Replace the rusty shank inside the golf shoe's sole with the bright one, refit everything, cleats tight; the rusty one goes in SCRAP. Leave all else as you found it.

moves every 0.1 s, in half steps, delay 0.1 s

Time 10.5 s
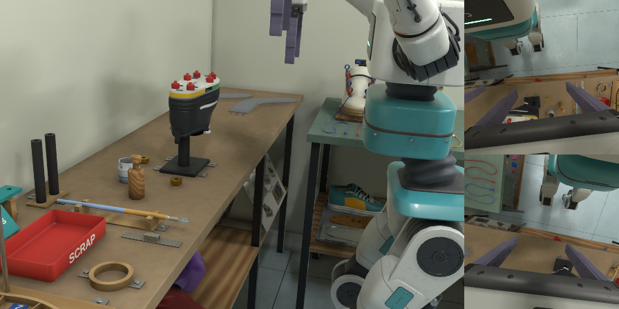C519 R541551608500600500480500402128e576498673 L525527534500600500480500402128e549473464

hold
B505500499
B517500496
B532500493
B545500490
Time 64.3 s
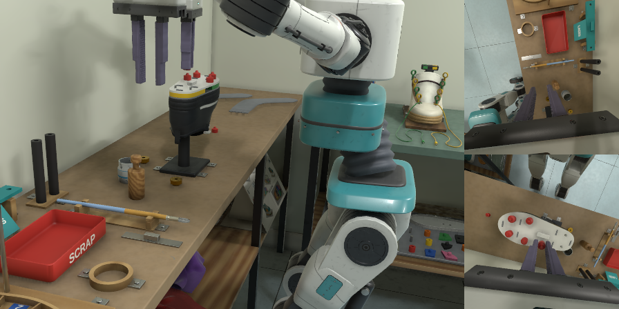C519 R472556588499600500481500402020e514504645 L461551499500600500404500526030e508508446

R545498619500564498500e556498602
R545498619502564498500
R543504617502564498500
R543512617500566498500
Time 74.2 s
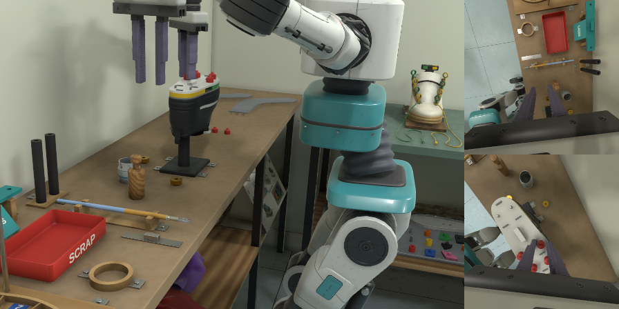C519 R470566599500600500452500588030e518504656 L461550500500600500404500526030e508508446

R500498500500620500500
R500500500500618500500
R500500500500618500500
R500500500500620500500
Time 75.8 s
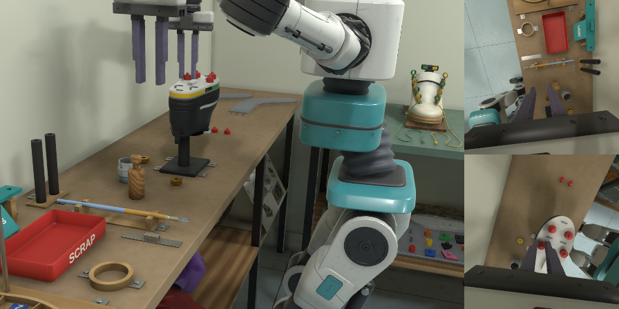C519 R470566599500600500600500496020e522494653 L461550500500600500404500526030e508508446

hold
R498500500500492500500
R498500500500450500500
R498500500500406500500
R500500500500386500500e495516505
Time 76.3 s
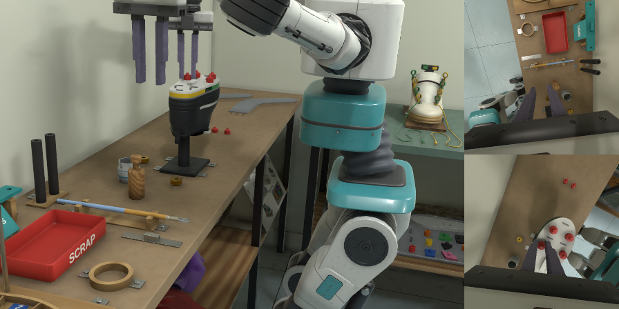C519 R470566599500600500599500512020e521495653 L461550499500600500404500526030e508508446

R500500500500382500500
R500500500500380500500
R500500500500380500500
R500500500500380500500
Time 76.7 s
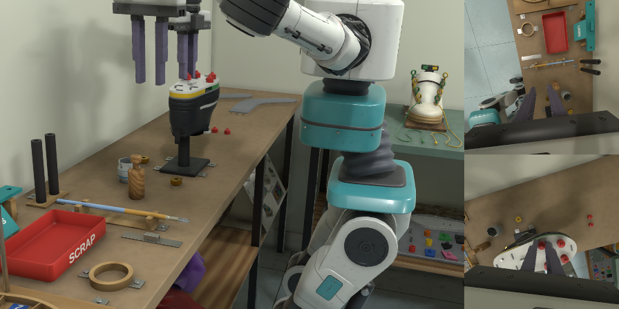C519 R470566599500600500554500584020e520499655 L461550499500600500404500526030e508508446

R502500502500380500500
R502500502500380500500
R502500502500380500500
R501500504500382500500e496508501
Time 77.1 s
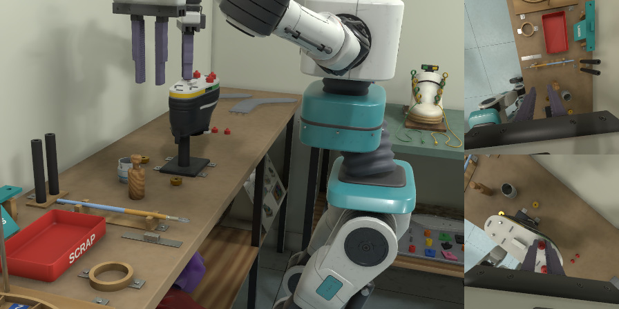C519 R470565598500600500468500595020e518504656 L461550499500600500404500526030e508508446

R501500504502382500500
R501500504502380500500
R501500504502380500500
R499500504502382500500
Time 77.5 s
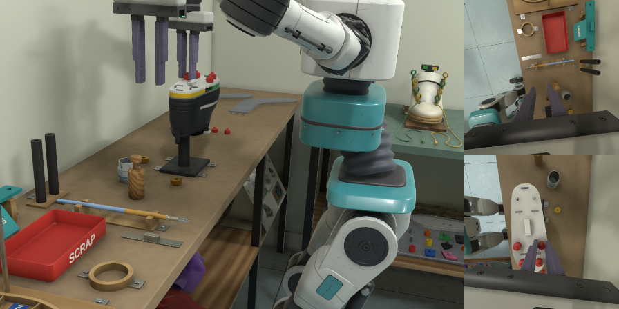C519 R470565598500600500406500534020e517506656 L461550499500600500404500526030e508508446

R499500504502382500500
R499500504500380500500
R497500505500380500500
R497500505502382500500
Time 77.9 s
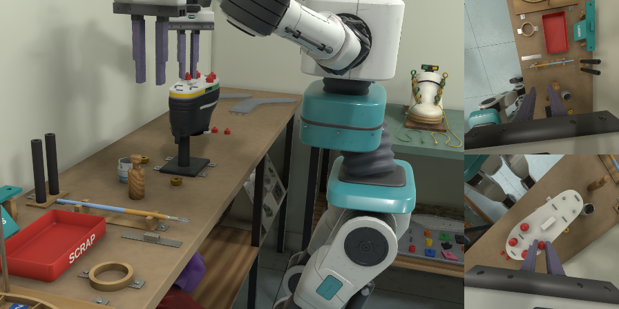C519 R470565598500600500415500448020e516510656 L461550499500600500404500526030e508508446

R497500505500382502500
R497500503500380502500e498504498
R497500503500388502510
R497500503500430502509
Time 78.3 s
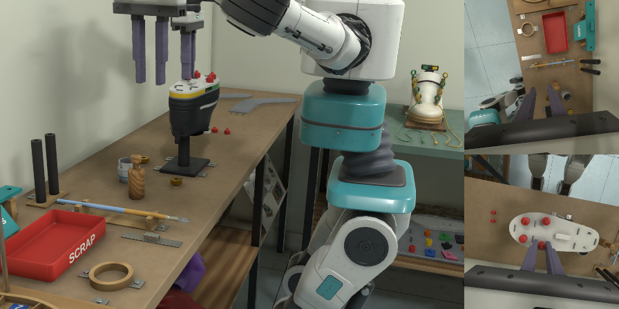C519 R470565598500600500488500401020e516513656 L461550499500600500404500526030e508508446

hold
hold
R500500498500508500500
R500500498500550500500
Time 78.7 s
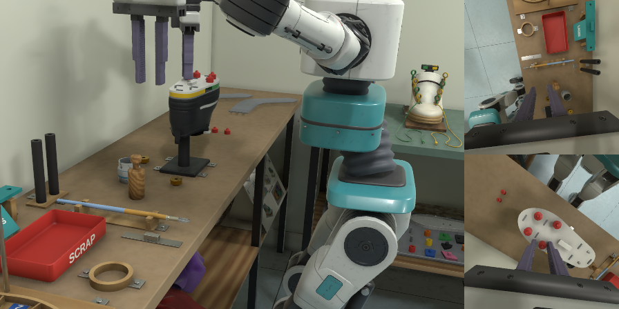C519 R470565599500600500519500402029e516513656 L461550500500600500404500526030e508508446

R500500500500594500500
R500500500500616500500
R500498500500620500500
R500500500500620500500
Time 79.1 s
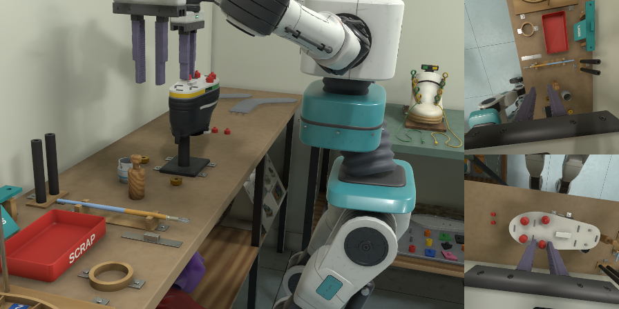C519 R470565599500600500461500408029e516512656 L461550500500600500404500526030e508508446

R500500500500618500500e504482499
R500500500500618500500
R500500500500620500500
R500500500500620500500
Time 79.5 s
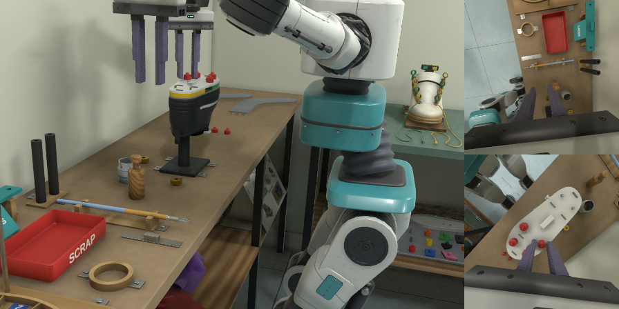C519 R470565599500600500404500473029e517509656 L461550500500600500404500526030e508508446

R500500500500620500500
R500500500500620502500
R500500500500618502500
R500498500500618500500e508478498
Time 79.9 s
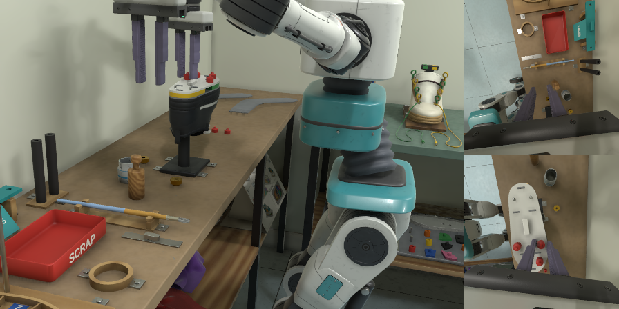C519 R470565599500600500419500559029e517506656 L461550500500600500404500526030e508508446

R500500500500620500500
R500500498500620500500
R500500500500618500500
R500500500500618502500
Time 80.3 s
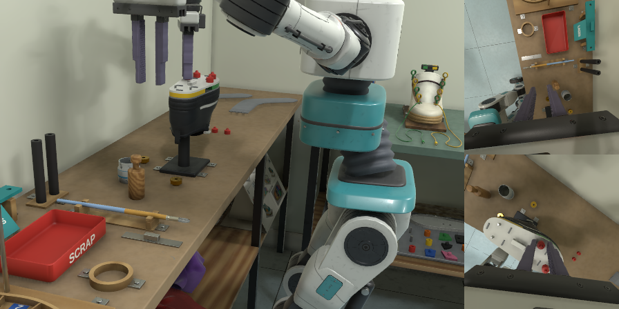C519 R470565599500600500495500600029e519502655 L461550499500600500404500526030e508508446

R500500500500620502500
R500500500500620500500
R500500500500620500500e508476492
R500500500500620500500
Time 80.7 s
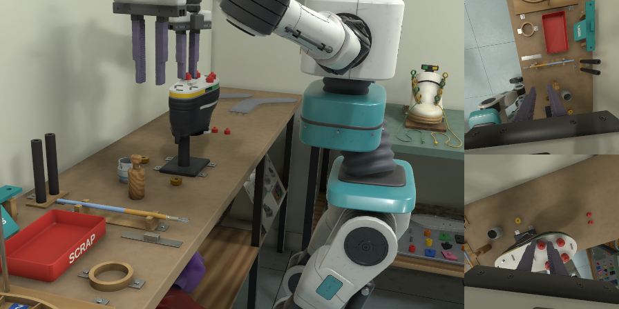C519 R470565599500600500575500566029e520498654 L461550499500600500404500526030e508508446

R502498500500610500471
R500498500500568500500
R500500500500524500500
hold
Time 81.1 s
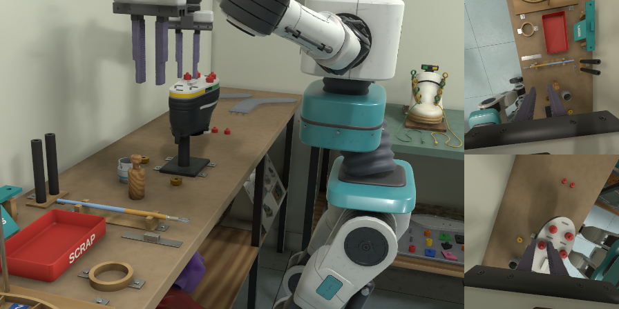C519 R470565599500600500600500498029e522494653 L461550499500600500404500526030e508508446

hold
hold
R498500500500492500500
R498500500500450500500
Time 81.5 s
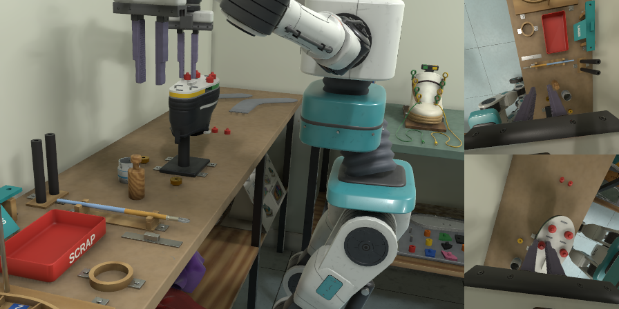C519 R470565599500600500600500496020e522494653 L461550500500600500404500526030e508508446

R498500500500406500500
R498500500500386500500
R500500500500380500500
R500500500500380500500e495516505
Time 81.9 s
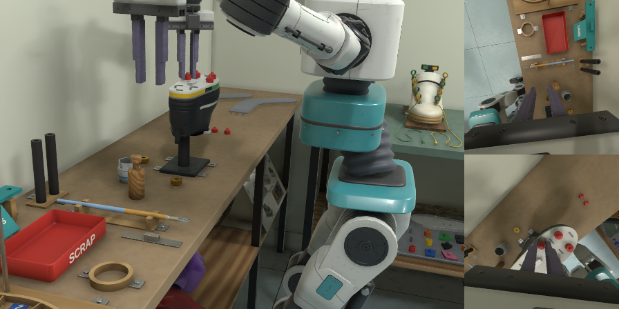C519 R470565599500600500585500552020e520497654 L461550500500600500404500526030e508508446

R500500500500380500500
R500500502500380498500
R500500502500382498500
R500500502500382500500
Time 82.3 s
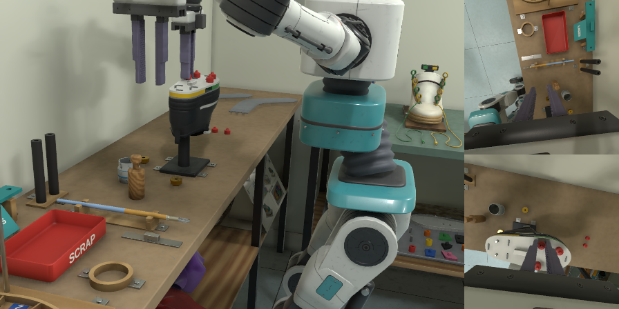C519 R470565598500600500512500599020e519501655 L461550499500600500404500526030e508508446

R500500502500380500500
R500500502500380500500
R500500502500380500500e496510501
R501500504500380500500
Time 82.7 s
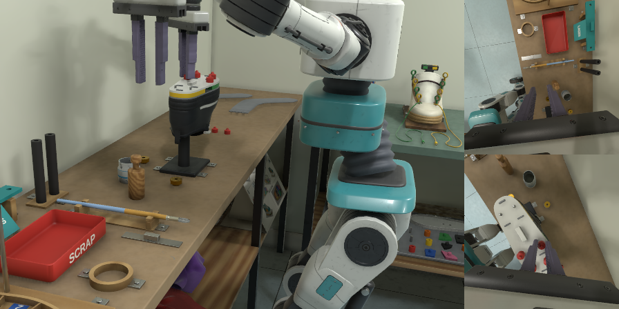C519 R470565598500600500430500571020e518506656 L461550499500600500404500526030e508508446

R501500504500382500500
R499500504502382500500
R499500504502380500500
R499500504500380500500
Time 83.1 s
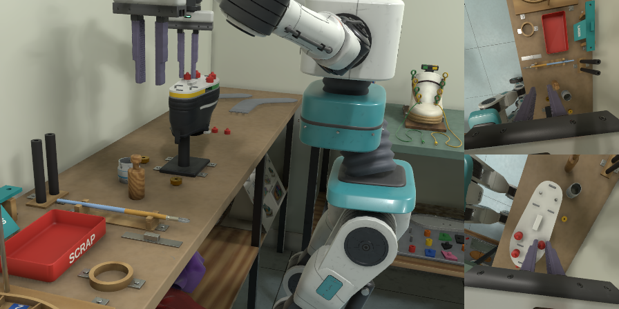C519 R470565598500600500401500490020e517509656 L461550499500600500404500526030e508508446

R499500504500382500500
R499500504502382500500
R497500503502380500500
R497500503500380500500e497502497
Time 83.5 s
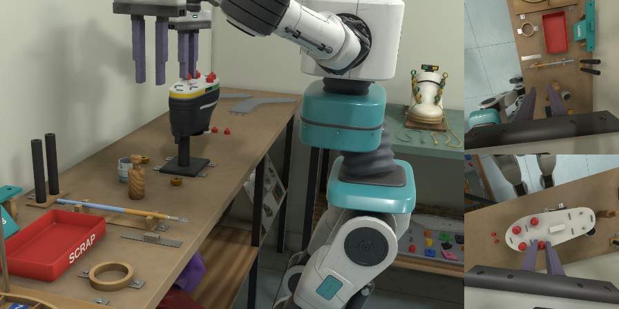C519 R470565598500600500446500416020e516512656 L461550499500600500404500526030e508508446

R497500503500390502500
R497500503500432502500
R497500503500476502500
hold
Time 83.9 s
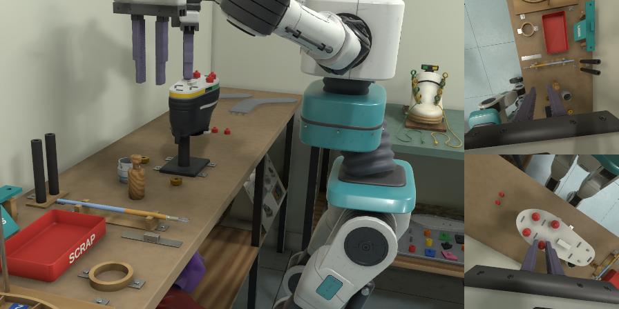C519 R470565598500600500517500401020e516513656 L461550499500600500404500526030e508508446

R496500501500500500500
hold
hold
R500500500500500500500
hold
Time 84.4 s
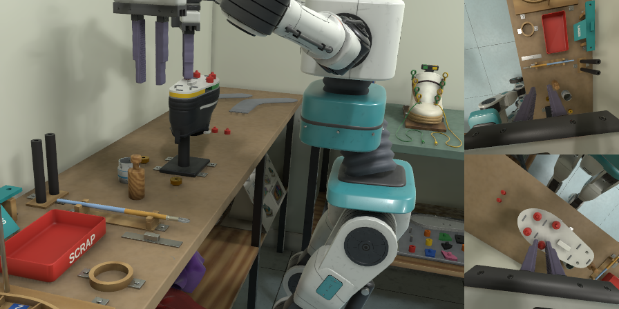C519 R470565598501600500520500402020e516513656 L461550499500600500404500526030e508508446

hold
hold
R498500500500500500510
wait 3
R500500500500504500500
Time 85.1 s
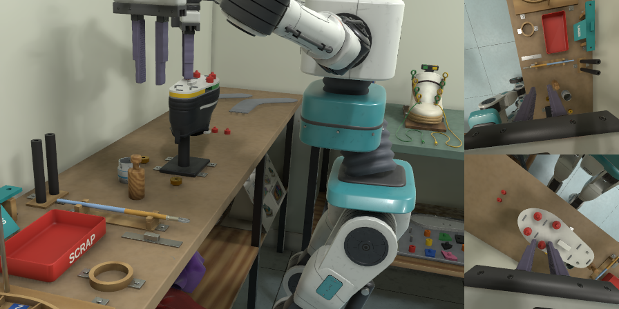C519 R470565599500600500520500402030e516513656 L461550499500600500404500526030e508508446

R500500500500542502500e506476501
R500500500500590502500
R500500500500614500500
R500502500500618500500e506482501
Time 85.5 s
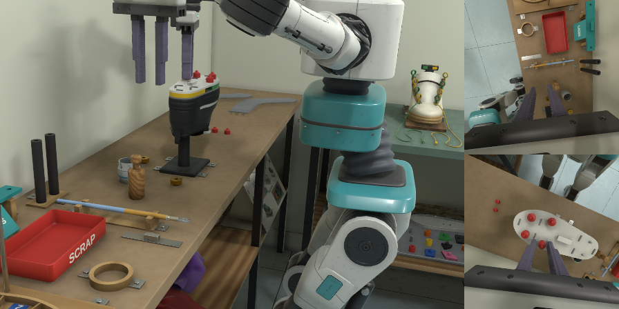C519 R470565599499600500487500401030e517509656 L461550499500600500404500526030e508508446

R498500500500620500500
R500498500500620500500
R500500500500618500500
R500500500500618500500
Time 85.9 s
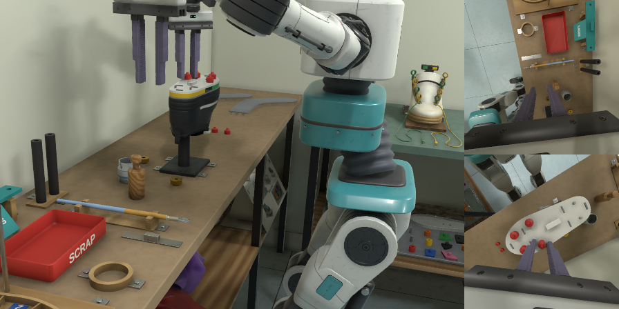C519 R470565599500600501414500449030e517506656 L461550499500600500404500526030e508508446

R500500500500620500500
R500500500500620502500e508478498
R500500500500620502500
R500500500498618500500
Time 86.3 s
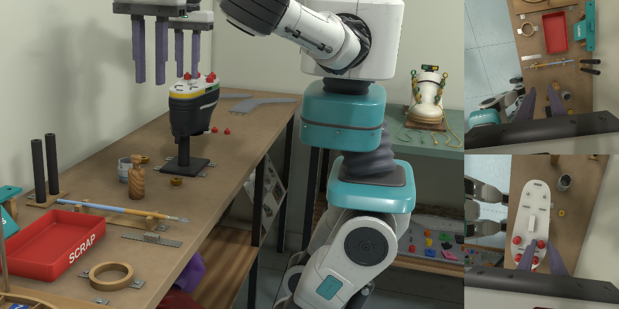C519 R470565599500600501406500535030e518502655 L461550500500600500404500526030e508508446

R500500500498618500500
R500500500500620500500
R500498500500620500500
R500500500500620500500
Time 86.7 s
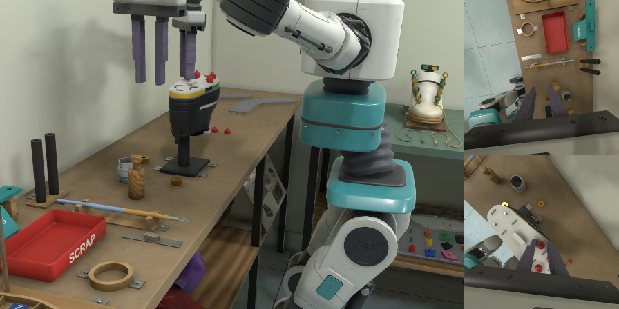C519 R470565599500600500469500595030e520499655 L461550500500600500404500526030e508508446

R500500500500620500500
R500500500500618500500
R500500500500618500500
R500500500500620500500
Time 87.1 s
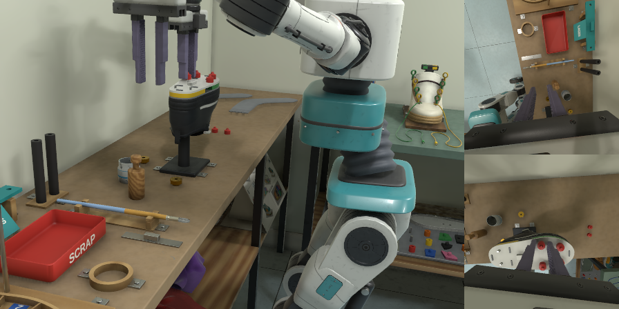C519 R470565599500600500555500584030e521495653 L461550500500600500404500526030e508508446

R500500500500620500500
R500500500500616500470
R500500500500578500500
R500500500500532500500
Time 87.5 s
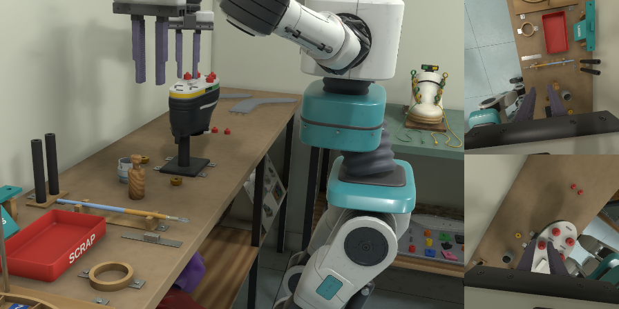C519 R470565599500600500600500510030e523490651 L461550500500600500404500526030e508508446

hold
R498500500500496500500
R498500500500458500500
R498498500500412500500
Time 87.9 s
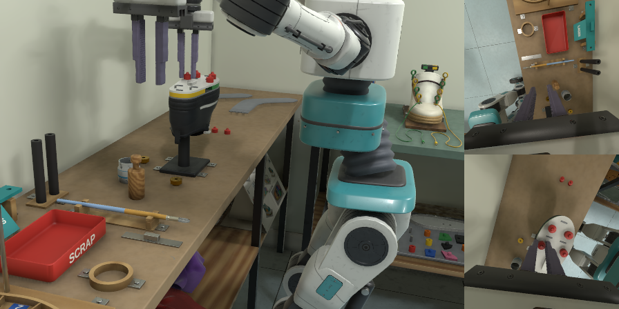C519 R470565599500600500600500497020e523489651 L461550500500600500404500526030e508508446

R498498500500388500500e492518508
R500498500500382500500
R500498500500380500500
R500498500500380500500
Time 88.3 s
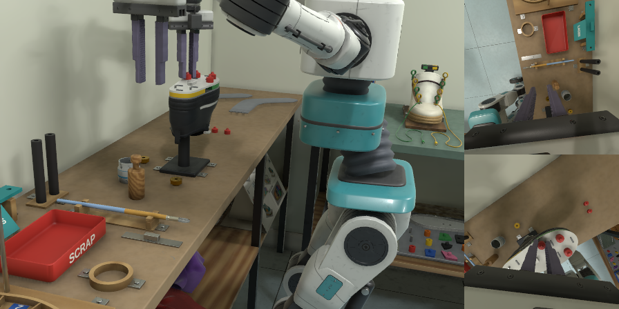C519 R470565599500600500575500566020e522493653 L461550499500600500404500526030e508507446

R500498502500380500500
R500498502500380500500
R500496502500382500500
R500496502500382500500e496512501
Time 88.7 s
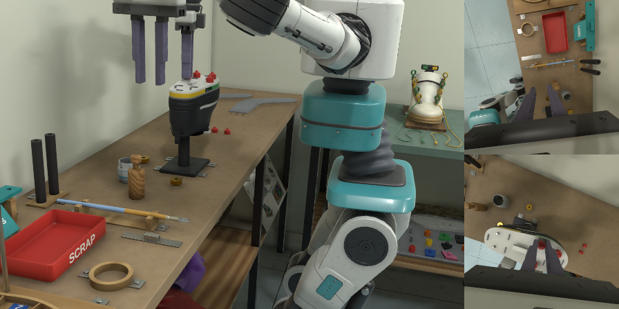C519 R470565598500600500494500600020e520499655 L461550499500600500404500526030e508508446

R500496502502380500500
R501496504500380500500
R501496504500380500500
R501496504500382500500
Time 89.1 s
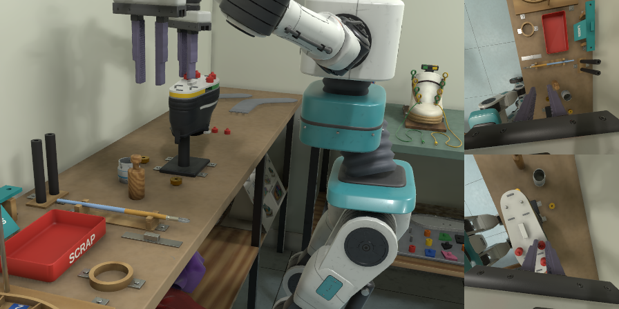C519 R470565598500600500418500558020e519503655 L461550499500600500404500526030e508508446

R499496504500382500500
R499496504500380502500
R499494504500380502500e498506502
R499494504502382502500
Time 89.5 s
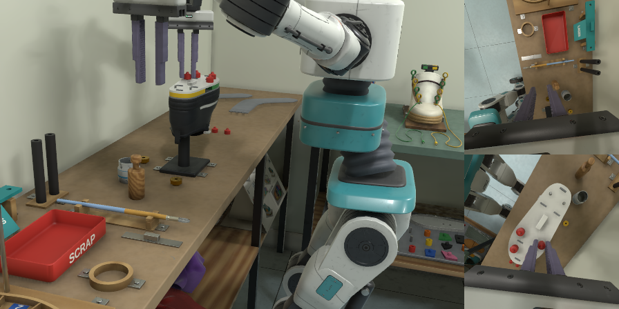C519 R470565598500600499404500472020e517507656 L461550499500600500404500526030e508508446

R499494504500382502500
R497494503500380500500
R497494503500380500500
R498500502500384502500
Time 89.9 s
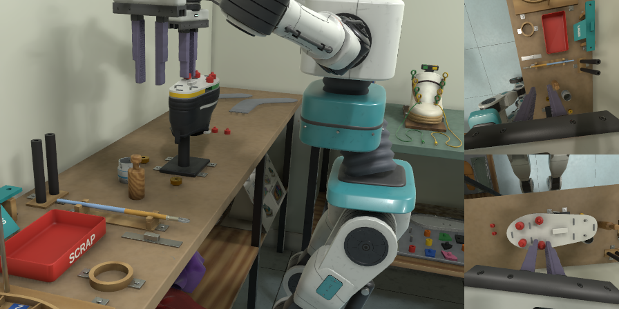C519 R470564598500600499462500408020e517510656 L461550499500600500404500526030e508508446

R498500502500422502500
R498500502502468502500
hold
hold
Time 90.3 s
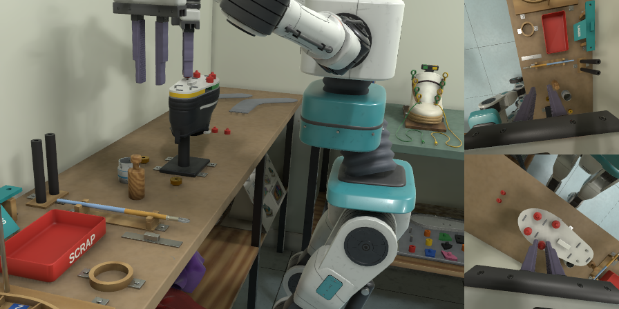C519 R470564599500600500519500402020e516511656 L461550500500600500404500526030e508508446

R500490498
R502478502500504498500
R515468519500522500500
R531466544500544500500e530476542
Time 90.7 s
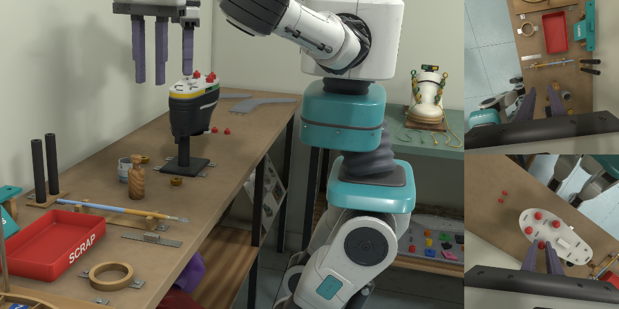C519 R470562599500600500518500402020e516510656 L461550500500600500404500526030e508508446

R552474574500564500500e551480572
R567482596500574498500e567490589
R573490604500576498500e581500594
R573498606500576498500e588504589
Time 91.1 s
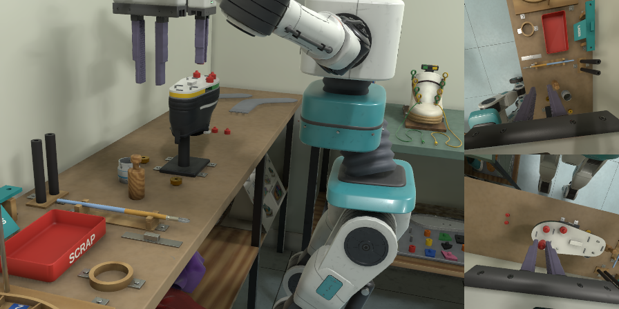C519 R480556614499600500474500403020e527506670 L461551500500600500404500526030e508508446

R575512606500578498500
R572528603500584498500
R564556592500592498500
R555580580502598498500
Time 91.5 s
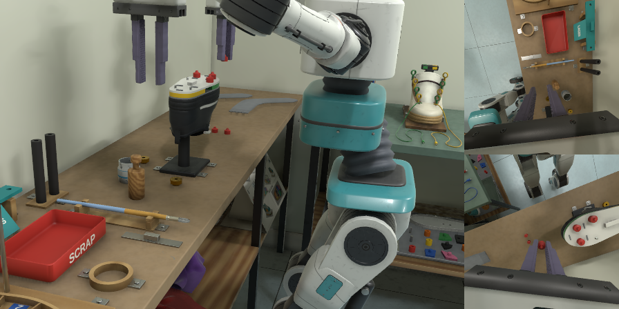C519 R496558636499600500424499435020e547510689 L461550500500600500404500526030e508508446

R543600564502598498500
R533612548500596498500e563542527
R524620534500590500500e547540518
R516624525500586500500e531540511
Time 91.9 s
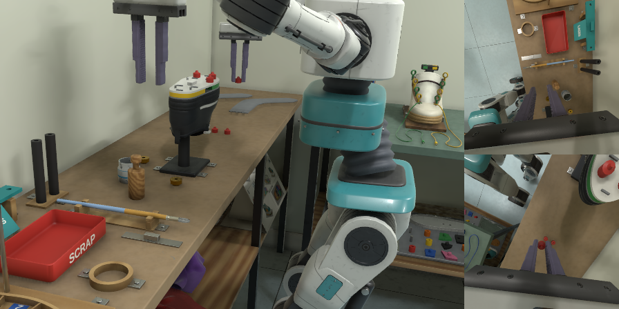C519 R506579651500600500400500502020e564519697 L461550500500600500404500526030e508508446

R510626516500582500500e516540507
R507622511500576502500e507536503
R503602505500562502500
R503580503500546502500
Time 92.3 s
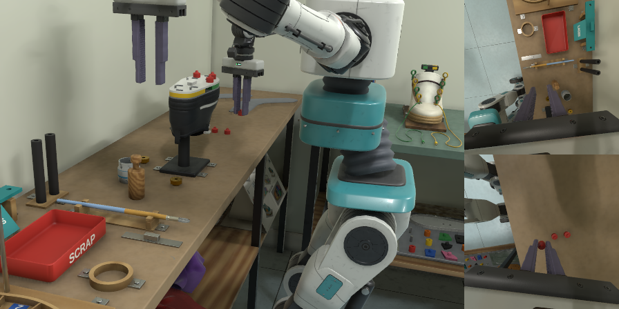C519 R509607655501600500420500560020e568528699 L461550500500600500404500526030e508507446

R500554500500526500500
R500536500
R500518500
hold
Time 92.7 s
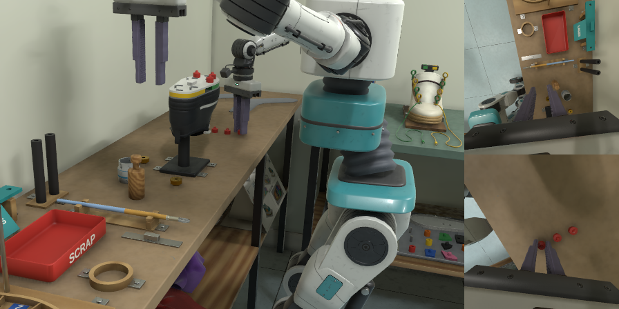C519 R509620655500600500435500576020e566532699 L461550500500600500404500526030e508508446

hold
R500500500500500500510
hold
hold
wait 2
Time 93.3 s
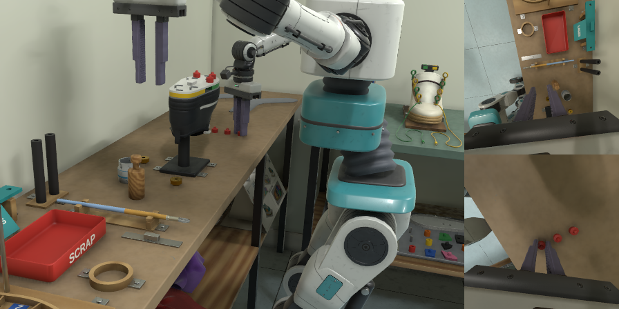C519 R509620655500600500435500576020e566532699 L461550500500600500404500526030e508508446

hold
R500490500
R500468500
R500440500500512500500
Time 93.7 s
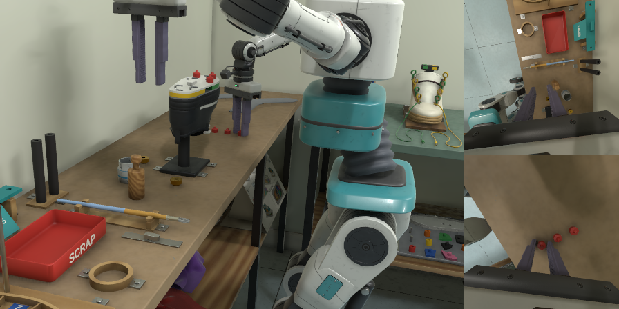C519 R509620655500600500435500576030e567532699 L461550500500600500404500526030e508508446

R500414498500532500500
R497392495500552500500
R495376489500566500500e495460497
R493370479500574498500e482452494
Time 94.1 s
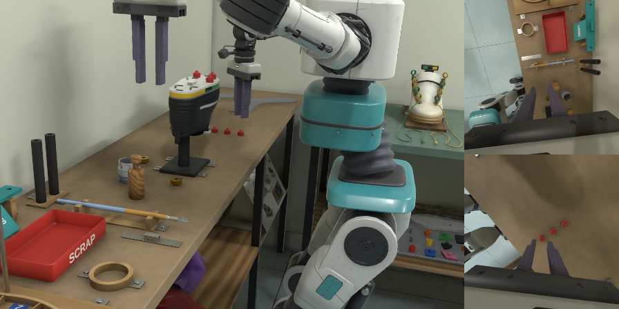C519 R509602655499600500453500589030e569528699 L461550500500600500404500526030e508508446

R489368470500580498500e466450487
R482374457502584498500e453446482
R476382440502588498500e436436469
R469402419500590500500e424430456
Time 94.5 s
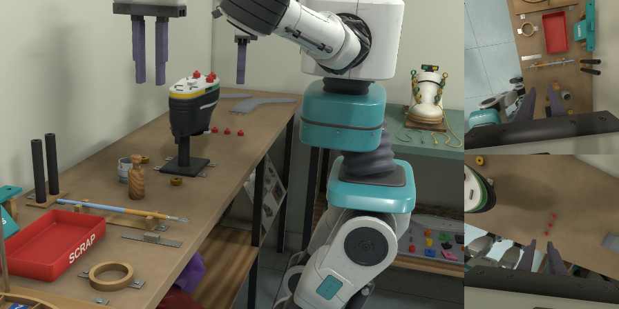C519 R506574648499600500511500599030e563517697 L461550500500600500404500526030e508508446

R461426400500588500500
R455454385500582500500
R451482376500576500500
R451498374500570500500
